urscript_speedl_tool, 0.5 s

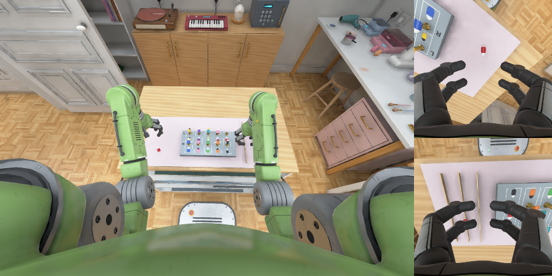R 195 643 333, 0 100 -8, -100 0 2, 23, tips 19 -20 131, 18 19 130, -18 20 131, -18 -19 130. L -273 611 348, 0 100 0, -86 0 -52, 59, tips 18 37 138, 18 -38 139, -18 -38 139, -18 38 138. Base. Camera 755, 0 87 48, 100 0 0

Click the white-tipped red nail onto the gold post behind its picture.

speedl(in_tool([0.000, 0.000, 0.000, 0.00, 0.00, 0.00]), a=5) # right
rq_move(209) # right
set_thumb([0.000, 0.000, 0.000]) # right
set_index([0.000, 0.000, 0.000]) # right
set_middle([0.000, 0.000, 0.000]) # right
set_ring([0.000, 0.000, 0.000]) # right
speedl(in_tool([0.000, 0.001, 0.055, 0.00, -0.01, 0.00]), a=5) # left
rq_move(150) # left
set_thumb([0.000, -0.008, -0.010]) # left
set_index([0.000, 0.012, -0.013]) # left
set_middle([0.000, 0.013, -0.014]) # left
set_ring([0.000, -0.013, -0.015]) # left
set_base([0.000, 0.000, 0.000])
